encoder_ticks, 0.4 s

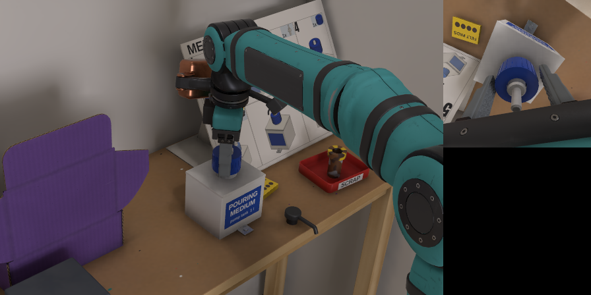R joints 28 5 97 0 78 -59, 627 -305 932, 0 0 -100, -52 86 0, 62. Camera 20 561 1639, 49 -68 -54, -79 -61 5
2369,2102,3155,2045,2933,1372,62

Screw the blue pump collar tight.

2372,2102,3156,2049,2931,931,62
